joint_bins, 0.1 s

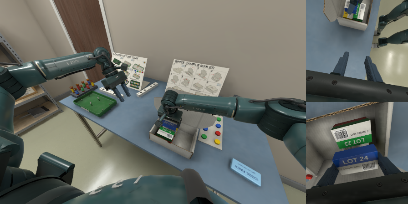R joints 86 3 -102 82 -108 78 -87, 483 48 98, 25 -5 -97, 17 98 -1, 86. L joints 98 64 -96 90 -62 84 -75, 466 294 233, -7 -42 -90, -98 18 0, 40. Torso joints 477. Base. Head 18 40. Camera 110 26 554, 73 24 -64, 31 -95 0

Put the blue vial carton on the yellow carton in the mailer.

125 127 126 124 126 124 127 177 128 128 128 129 128 128 128 92 128 128 128 128 128 128
